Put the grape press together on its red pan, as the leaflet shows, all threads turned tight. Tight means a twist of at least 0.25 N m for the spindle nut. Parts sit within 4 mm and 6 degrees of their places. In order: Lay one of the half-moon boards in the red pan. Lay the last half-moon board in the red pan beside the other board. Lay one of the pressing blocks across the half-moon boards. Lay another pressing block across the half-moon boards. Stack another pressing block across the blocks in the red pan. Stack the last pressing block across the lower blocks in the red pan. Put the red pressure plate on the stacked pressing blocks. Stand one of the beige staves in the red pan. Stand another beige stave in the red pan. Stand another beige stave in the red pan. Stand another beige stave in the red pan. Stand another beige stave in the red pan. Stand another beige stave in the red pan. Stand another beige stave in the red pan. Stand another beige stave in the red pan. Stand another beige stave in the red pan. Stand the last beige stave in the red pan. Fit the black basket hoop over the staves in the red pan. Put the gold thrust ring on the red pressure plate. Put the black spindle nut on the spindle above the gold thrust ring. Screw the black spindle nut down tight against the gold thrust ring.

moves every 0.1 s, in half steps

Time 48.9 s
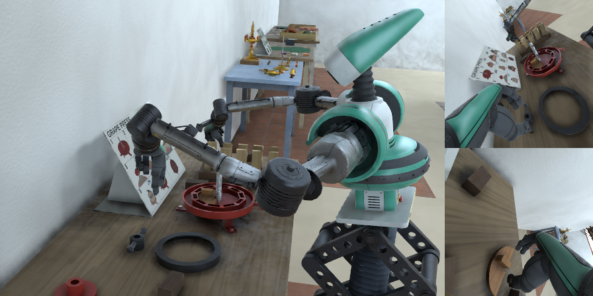C518 R507658726536590524444500583051t515514624i524580625m506580625r490540566l479539560e588600699 L469623534501600500501500400033t516477624i523429625m507430626r490459566l479461560e539598483

hold
hold
R502512499500498500500t500503500i500497500m500497500
R503522501501496502500t500505500i500495500m500496500
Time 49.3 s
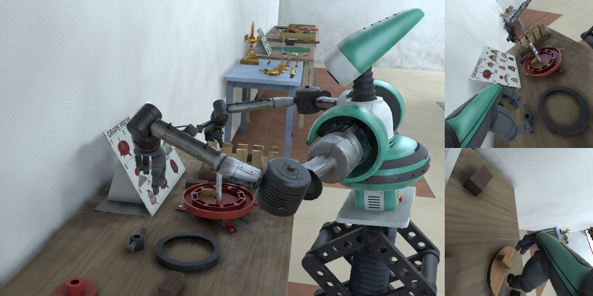C518 R507660726536590525443500582049t515515624i524579625m506578625r490540566l479539560e588601699 L469622534500600500501500400033t516477624i523429625m507430626r490459566l479461560e539598483

R503532501m500496500
R500536500t500504500i500495500m500496500
R500532500t500504500i500496500m500496500
R500522500t500504500i500496500
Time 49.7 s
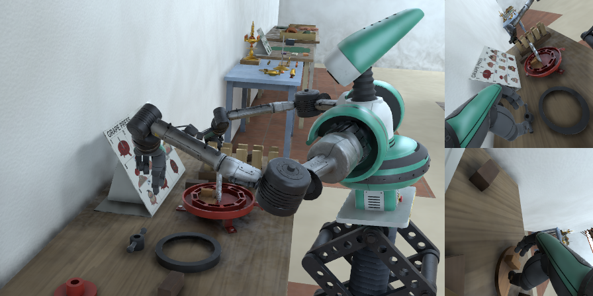C518 R507666726535590525442500582038t515520624i524573625m506573625r490540566l479539560e588604699 L469622534500600500501500400033t516477624i523429625m507430626r490459566l479461560e539598483

R502512499t500504499i500499500m500499500l500500499
Rt500501500i500499500m500499500
Rt500504500i500498500m500498500
Rt500509498i500495499m500496499r500501498l500501498
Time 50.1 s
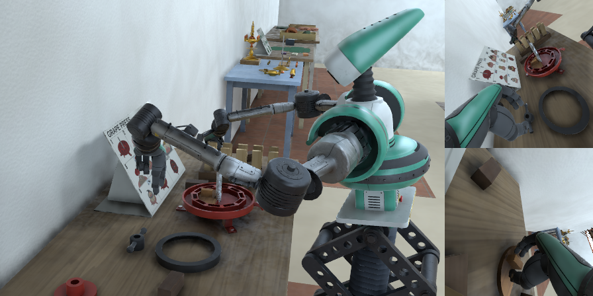C518 R507667726535590525442500581032t516524624i524571625m506571625r490540566l479539559e588605699 L469622534500600500501500400033t516477624i523429625m507430626r490459566l479461560e539598483

Rt500501500i500499500m500500501r500501500l500500501
Rt499499501i500500501m500499501r500500501l500500501
R500500500500498500500t499500501i500497501m500496501
Rt500503500
Rt500505500i500494500m500494500
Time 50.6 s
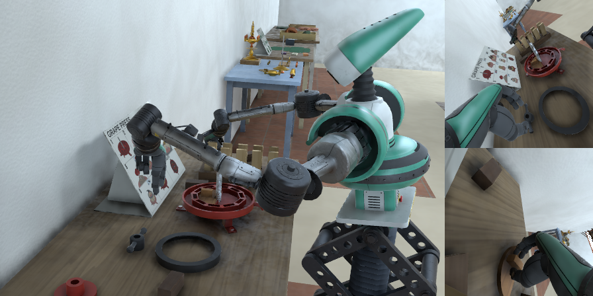C518 R507668726535590525441500581024t515527624i524567626m506567626r490540566l478539560e588605699 L469622534500600500501500400033t516477624i523429625m507430626r490459566l479461560e539598483

R500498500t500504500i500494500m500494500
Rt500504500i500494500m500494500
Rt500504500i500494500m500494500
Rt500504500i500494500m500494500
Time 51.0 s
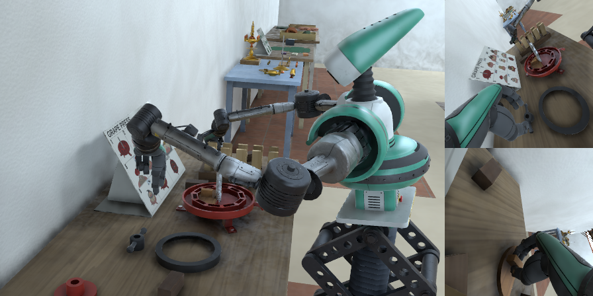C518 R507667726535590525441500581014t515531624i524560626m506560626r490540566l478539560e588604699 L469622534500600500501500400033t516477624i523429625m507430626r490459566l479461560e539598483

Rt500502499i500497499m500498499
Rt501509497i499496498m500496497r500500498l501500498
Rt502517494i499494497m499494496r500500497
Rt502518494i498493497m499493496r500500497l501500497
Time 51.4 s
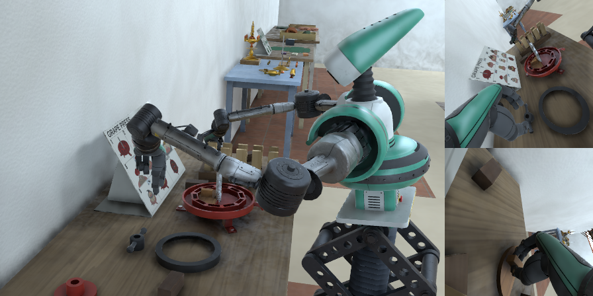C518 R507667726535590525441500581012t515532624i524559625m507559625r490540565l479539558e588604699 L469622534500600500501500400033t516477624i523429625m507430626r490459566l479461560e539598483

Ri498491497m499492497r500500497
Rr500500497l501500497
R500494500t501516495r500500497
R501466497r500500497l500500498
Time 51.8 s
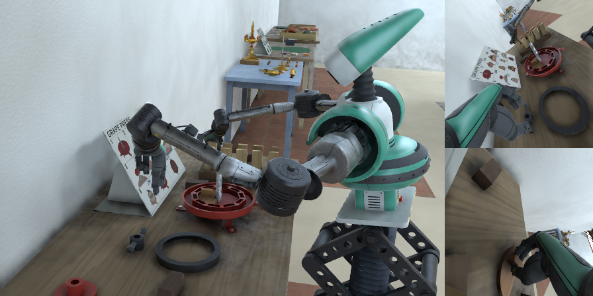C518 R507667726535590525441500581011t515533624i523559625m506558625r490540561l479539555e588604699 L469622534500600500501500400033t516477624i523429625m507430626r490459566l479461560e539598483

R502430495500498500500i499491497r500501497l500500498
R505400485500492500500e514454516
R513384472502486499500r500501498l500501498e525446521
R523384451502474499500
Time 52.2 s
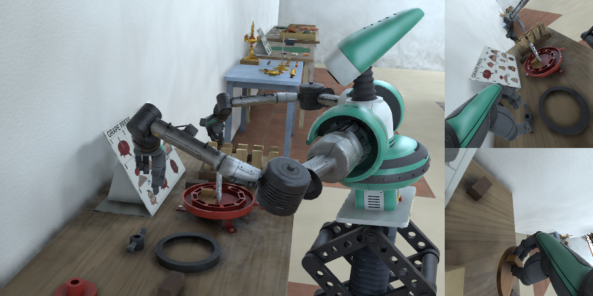C518 R507652724534590527438500579011t515532624i524558625m506558625r490541558l479539553e592596702 L469622534501600500501500400033t516477624i523429625m507430626r490459566l479461560e540598483

R531398433499464498500
R538416418499456498500r500501499l500501499
R543436406499450498500
R546456398499446498500e554480521
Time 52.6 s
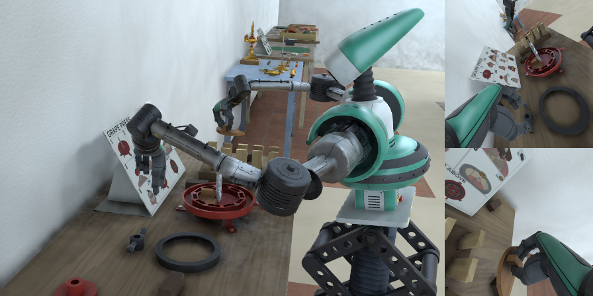C518 R515630707523590537416499555011t515532624i524558625m506558625r490542557l478541551e603590708 L469622534501600500501500400033t516477624i523429625m507430626r490459566l479461560e539598483

R549468395499444498500r499501499l500501499
R549476395497442499500
R545480394497440499500
R540480392497440499500
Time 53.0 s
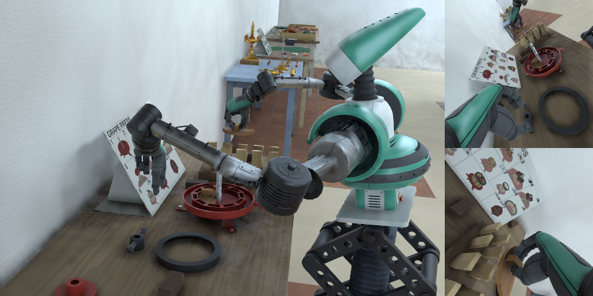C518 R524625685506590543401500515011t515532624i524558625m506558625r490542556l478542551e613588711 L469622534501600500501500400033t516477624i523429625m507430626r490459566l479461560e540598483

R535480392499442498500
R531480391499442498500
R526480391497440497500e497486499
R520480391497440497500
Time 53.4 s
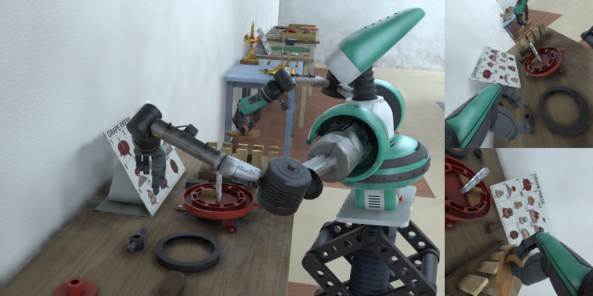C518 R529620662489590542404501473011t515532624i524558625m506558625r490542556l478542551e615586712 L469622534500600500501500400033t516477624i523429625m507430626r490459566l479461560e540598483

R516480390497440499500
R509478388497440499500
R505480390497440499500
R500484389497440499500
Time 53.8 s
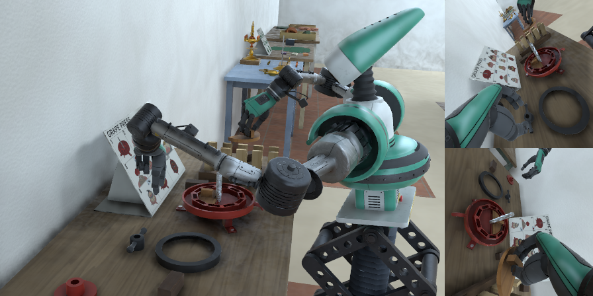C518 R531616642475591534421502439011t515532624i524558625m506558625r490542556l478542551e607585709 L469622534500600500501500400033t516477624i523429625m507430626r490459566l479461560e539598483

R497490391497440499500e442494476
R490504397496442499500
R487520405496446501500
R485538423496456501500
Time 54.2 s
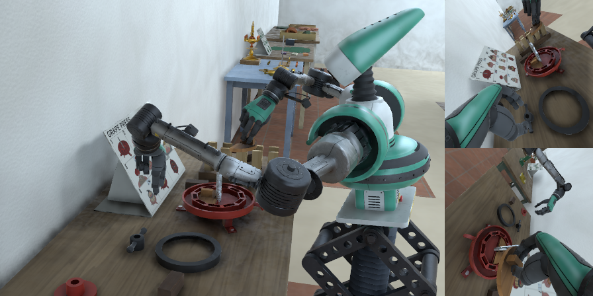C518 R529617617463591519457501410011t515532624i524558625m506558625r490542556l478542551e594586703 L469622534500600500501500400033t516477624i523429625m507430626r490459566l479461560e539598483

R483552440498466501500
R482564456497474499500
R482570468497480499500
R482570481498486501500e488534490
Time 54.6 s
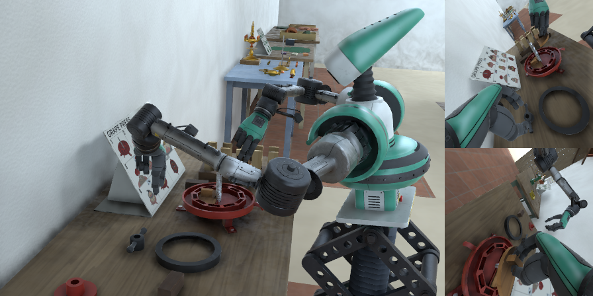C518 R525630606461592510476501403011t515532624i524558625m506558625r490542556l478542551e587593699 L469622534500600500501500400033t516477624i523429625m507430626r490459566l479461560e539598483

R485568488498492501500e493530492
R487562492498496501500e493528492
R490558495
R489550500501498502500
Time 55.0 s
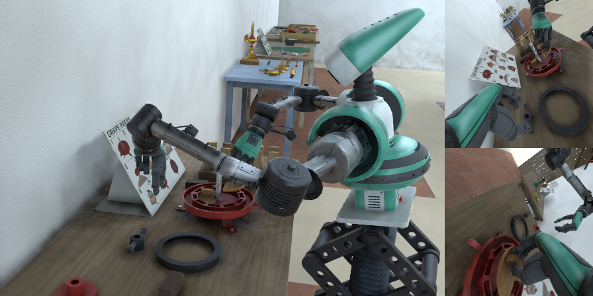C518 R522644604460592508481500402011t515532624i524558625m506558625r490542556l478542551e585599697 L469623534501600500501500400033t516477624i523429625m507430626r490459566l479461560e539598483

R490542502
R494524500
hold
hold
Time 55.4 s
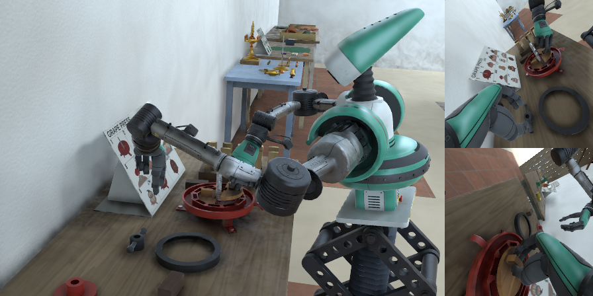C518 R520650605460591508481500402011t515532624i524558625m506558625r490542556l478542551e585602696 L469622534500600500501500400033t516477624i523429625m507430626r490459566l479461560e539598483

hold
R494502500498498501500
R485506499
R483510500499498503500
R487510498499498503500
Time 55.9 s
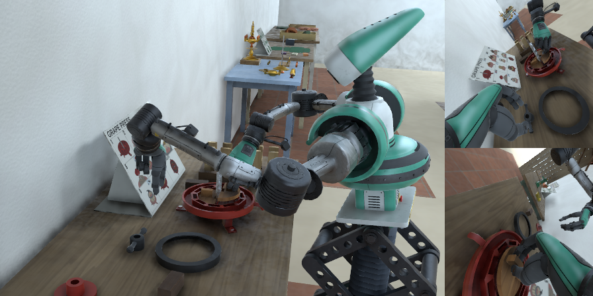C518 R518651604459591507483499402011t515532624i524558625m506558625r490542556l478542551e584603696 L469622534500600500501500400033t516477624i523429625m507430626r490459566l479461560e539598483

R495512498
R500514500
R503512501
R504510501
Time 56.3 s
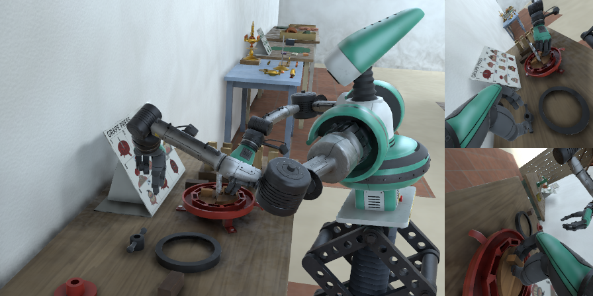C518 R517654604459591506483499401011t515532624i524558625m506558625r490542556l478542551e584605696 L469622534500600500501500400033t516477624i523429625m507430626r490459566l479461560e539598483

R504512499
R502514499
R500512500
R498510501
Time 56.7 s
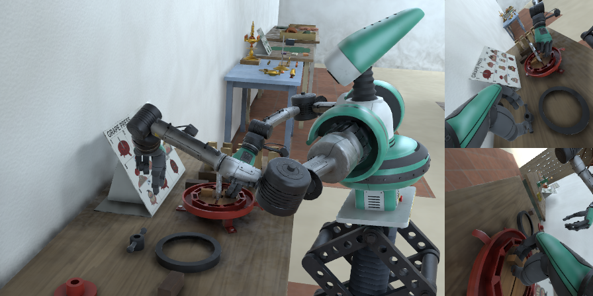C518 R518657604459591506483499401011t515532624i524558625m506558625r490542556l478542551e585606695 L469622534500600500501500400033t516477624i523429625m507430626r490459566l479461560e539598483

hold
hold
R500500500
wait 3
R500500500500498500500t500508498i499496499m500496499
Rt501500500i500499500m500499500
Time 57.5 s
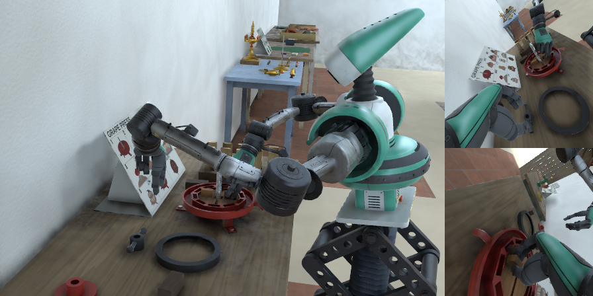C518 R517657604459591506484499401011t515532624i524559626m506558626r490542556l478542551e585607695 L469622534500600500501500400033t516477624i523429625m507430626r490459566l479461560e539598483

Rt500499500i500501500m500501500
Rt500499500i500502500m500502500
Rt500498500i500502500m500503500
Rt500498500i500503500m500503500
Rt500492500i500509500m500509500r500500503l500499503
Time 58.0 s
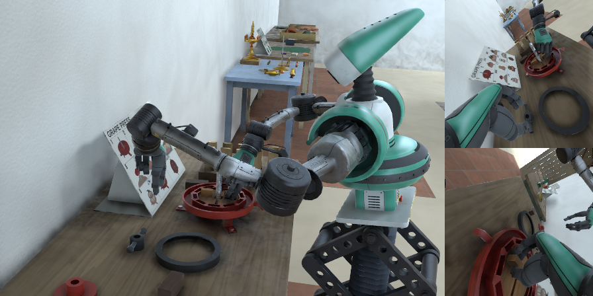C518 R517657604459591506484499401019t515529624i524562626m506562626r490542556l478542551e585607695 L469622534500600500501500400033t516477624i523429625m507430626r490459566l479461560e539598483

R500494500t500487500i500514500m500514500r500499504
R500466500t500483500i500517500m500517500r501497504l501498506
R500432500t500482500i500518499m500518499r500499505l501499503
R500410500499502498500t500482500i500518499m500518499l500500503e494452502
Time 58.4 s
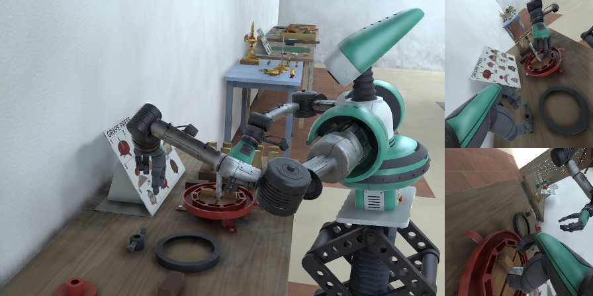C518 R517650604458591506484499401054t515512624i524580626m506581626r490540561l478540556e584604696 L469622534500600500501500400033t516477624i523429625m507430626r490459566l479461560e539598483

R500400500t500482500i500517500m500518500r500500504l500500502e494446502
R498400501499504498500t501484499i500515500m500517500r500500502
R497406503501506497500t500488498m500513500r500500502
R493404509501510496500t500494499l501500501
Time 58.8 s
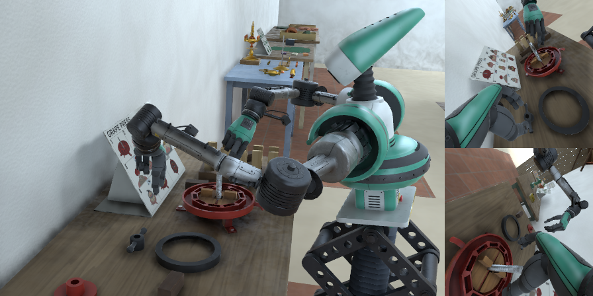C518 R516627605460591507480499402096t515490623i524601625m506604625r490540565l478540558e583593695 L469622534501600500501500400033t516477624i523429625m507430626r490459566l479461560e540598483

R490400514500512494500i500504500r500500501
R486406520497520491500i500504499e498450494
R482420526496526489500l500499501
R477448532496530489500
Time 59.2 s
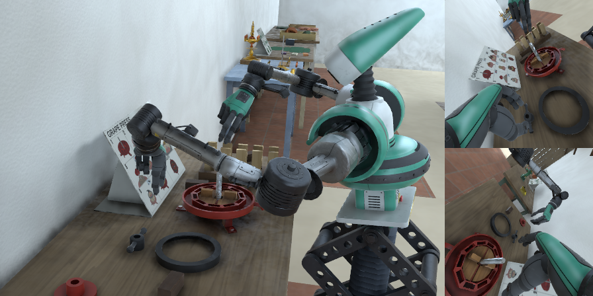C518 R513609610468594511465499406096t515488623i524605624m506605625r490540566l479539559e582584694 L469622534500600500501500400033t516477624i523429625m507430626r490459566l479461560e539598483

R475478537495534487500
R471512544495538485500
R469538549492544484500
R465560555488548483500
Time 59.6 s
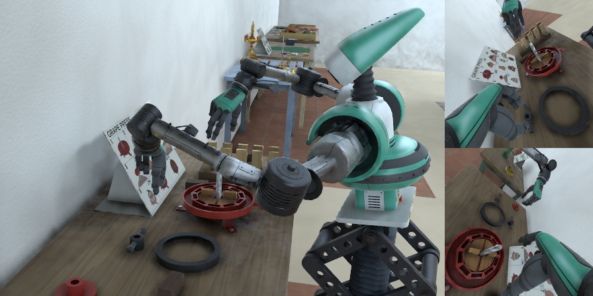C518 R509611618480597513442499418096t515488623i524605624m506605625r490540566l478539559e583583695 L469622534500600500501500400033t516477624i523429625m507430626r490459566l479461560e540598483

R464574560485552482500e511522513
R464580564484554485500
R463580562483554487500
R464580564481552488500
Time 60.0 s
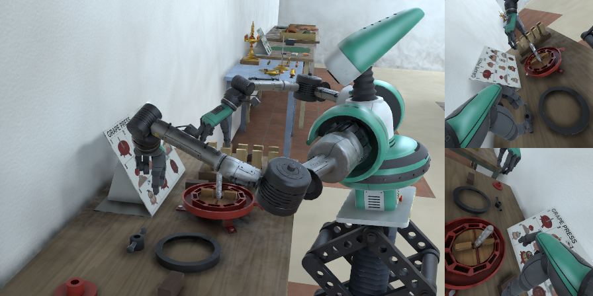C518 R501630633498600504413500451096t515489623i524605624m506605625r490540566l478539559e586589698 L469622534500600500501500400033t516477624i523429625m507430626r490459566l479461560e540598483

R464580564481552488500
R466580563480552492500
R467580563479552495500e513534508
R472576557480548497500e511530507
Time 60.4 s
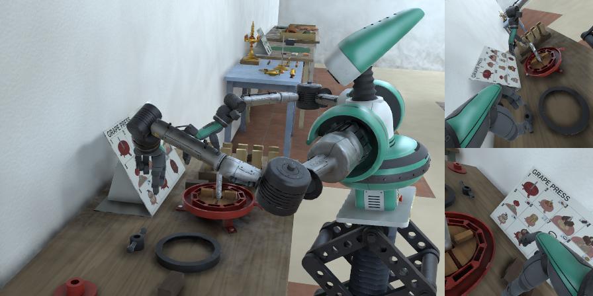C518 R494647646502599489401501487096t515489623i524605624m506605625r490540566l478539559e588597700 L469622534500600500501500400033t516477624i523429625m507430626r490459566l479461560e540598483

R475568549482542498500
R481556537487530500500
R486542526492522501500
R494526513
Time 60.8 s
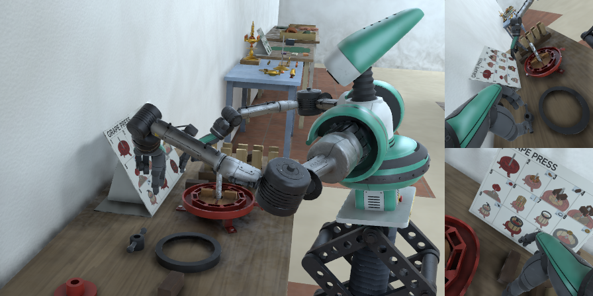C518 R490659653500598480400502508096t515489623i524605624m506605625r490540566l478539559e590603700 L469622534500600500501500400033t516477624i523429625m507430626r490459566l479461560e539598483

hold
hold
hold
R498514501
R494528502
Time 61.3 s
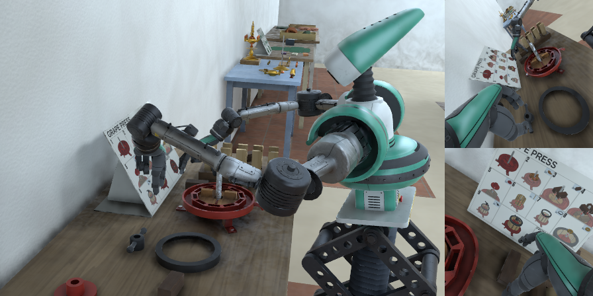C518 R490660653499598480400501508096t515489623i524605624m506605625r490540566l478539559e590604700 L469622534500600500501500400033t516477624i523429625m507430626r490459566l479461560e539598483

R496538501
R499536503501502502500
R502532499
R502522499
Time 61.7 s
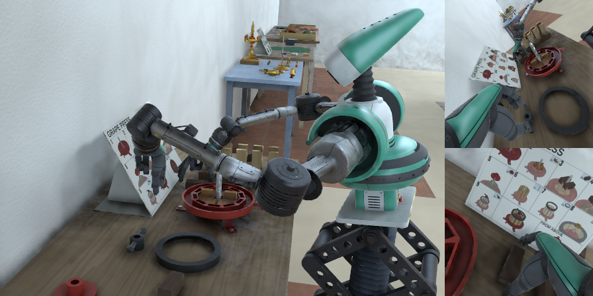C518 R489668653499598481400501509096t515489623i524605624m506605625r490540566l478539559e589608699 L469622534500600500501500400033t516477624i523429625m507430626r490459566l479461560e539598483

R500512500
R500504500
hold
hold
Rt500502501i500494501m500497500
